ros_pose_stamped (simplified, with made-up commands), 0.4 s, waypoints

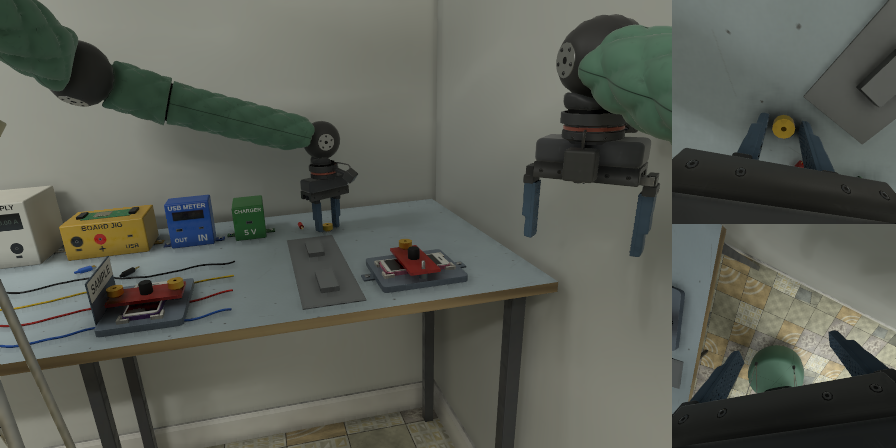R 700 -238 921, 0 0 -100, 0 -100 0, 110. L 868 368 777, 0 0 -100, -98 21 0, 40. Base. Camera 113 -374 1131, 69 65 -32, 67 -74 -6
right_pose: {position: {x: 0.7001, y: -0.2377, z: 0.9208}, orientation: {x: 1.000, y: 0.000, z: -0.001, w: 0.001}}
right_gripper: {position: 0.1100}
left_pose: {position: {x: 0.8683, y: 0.3677, z: 0.7769}, orientation: {x: 0.629, y: -0.778, z: 0.000, w: 0.000}}
left_gripper: {position: 0.0395}
base: {forward: 0.0000, left: 0.0000, turn_left: 0.000}

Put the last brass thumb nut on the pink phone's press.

right_pose: {position: {x: 0.7003, y: -0.2376, z: 0.9207}, orientation: {x: 1.000, y: 0.000, z: -0.001, w: 0.000}}
left_pose: {position: {x: 0.8687, y: 0.3677, z: 0.7765}, orientation: {x: 0.629, y: -0.778, z: 0.000, w: 0.000}}
left_gripper: {position: 0.0000}
